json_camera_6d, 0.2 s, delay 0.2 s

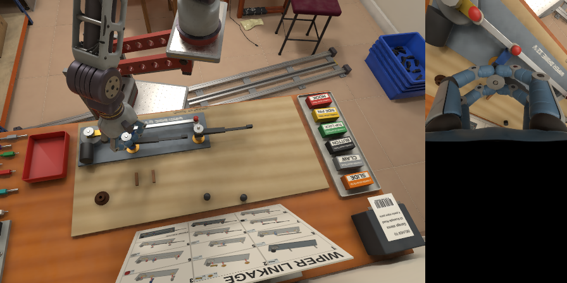R -248 -7 696, -6 45 89, 64 -66 38, 0, tips 19 -10 129, 18 7 129, -18 7 128, -18 -7 129. Base. Camera 1508, 5 -45 -89
{"arm": {"position": [-0.248, -0.007, 0.696], "rotation": [-0.763, -0.595, 0.253, 0.644, -0.665, 0.379], "gripper": 0.000, "thumb": [0.019, -0.010, 0.129], "index": [0.018, 0.007, 0.129], "middle": [-0.018, 0.007, 0.128], "ring": [-0.018, -0.007, 0.129]}, "base": [0.000, 0.000, 0.000]}

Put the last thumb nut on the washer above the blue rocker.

{"arm": {"position": [-0.249, -0.003, 0.702], "rotation": [-0.323, -0.852, 0.411, 0.945, -0.265, 0.193], "gripper": 0.000, "thumb": [0.019, -0.005, 0.127], "index": [0.018, -0.001, 0.126], "middle": [-0.018, 0.000, 0.125], "ring": [-0.018, 0.001, 0.126]}, "base": [0.000, 0.000, 0.000]}
